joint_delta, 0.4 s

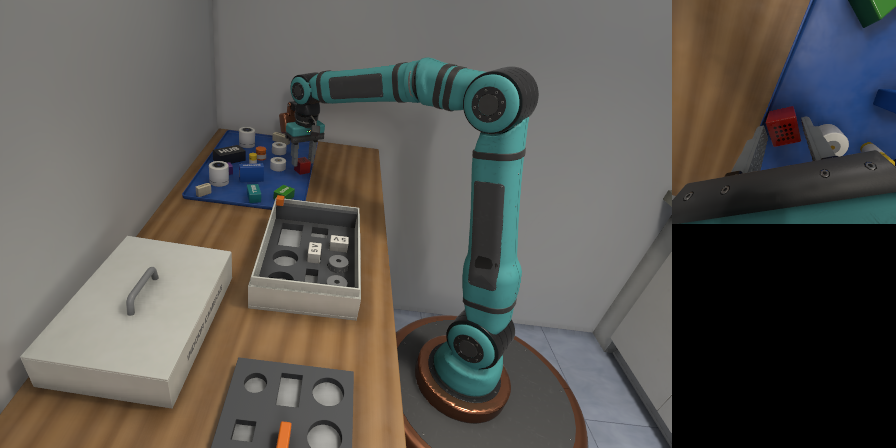R joints 26 10 98 0 72 14, 676 -302 863, 0 0 -100, 65 76 0, 49. Base. Camera 322 850 1442, 16 -82 -55, -96 -26 12

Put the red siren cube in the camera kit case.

R499501500496502503483 B500500500
